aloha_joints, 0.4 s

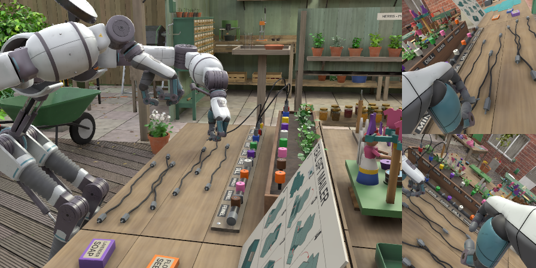R joints 117 80 -64 123 78 -75 34, 653 -369 237, 0 -1 -100, 99 16 0, 9, tips 24 37 133, 26 80 135, 8 54 93. L joints 122 33 -96 97 90 -45 13, 757 -64 39, -17 -12 -98, -60 80 1, 0, tips 22 -45 131, 27 -72 135, 9 -54 80. Torso joints 290. Base. Camera 1034 -1515 499, -21 94 -28, 98 22 -1
[2.137, 0.580, -1.671, 1.688, 1.579, -0.781, 0.224, 0.00, 0.022, -0.045, 0.131, 0.027, -0.072, 0.135, 0.009, -0.054, 0.080, 2.042, 1.396, -1.112, 2.151, 1.354, -1.308, 0.600, 0.08, 0.024, 0.037, 0.133, 0.026, 0.080, 0.135, 0.008, 0.054, 0.093, 0.290, 0.000, 0.000, 0.000]

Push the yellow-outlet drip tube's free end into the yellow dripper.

[2.149, 0.593, -1.658, 1.692, 1.591, -0.798, 0.212, 0.00, 0.028, -0.069, 0.117, 0.033, -0.047, 0.117, 0.009, -0.056, 0.078, 2.042, 1.396, -1.112, 2.152, 1.354, -1.309, 0.601, 0.08, 0.024, 0.037, 0.133, 0.026, 0.079, 0.135, 0.008, 0.054, 0.093, 0.290, 0.000, 0.000, 0.000]
